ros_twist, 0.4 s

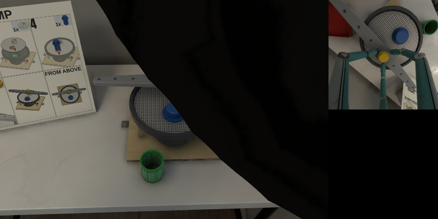R 537 -296 163, 0 0 -100, -36 93 0, 40, tips 0 -27 199, 23 14 199, -23 13 200. Base. Camera 65 -258 560, 66 -3 -75, -2 -100 1

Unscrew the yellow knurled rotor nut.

twist: {linear: {x: 0.000, y: 0.002, z: 0.001}, angular: {x: 0.00, y: 0.00, z: -2.14}}
gripper: {position: 0.040}
thumb: {thumb_x: 0.000, thumb_y: 0.000, thumb_z: 0.000}
index: {index_x: 0.000, index_y: 0.000, index_z: 0.000}
middle: {middle_x: 0.000, middle_y: 0.000, middle_z: 0.000}
cmd_vel: {linear: {x: 0.000, y: 0.000}, angular: {z: 0.000}}
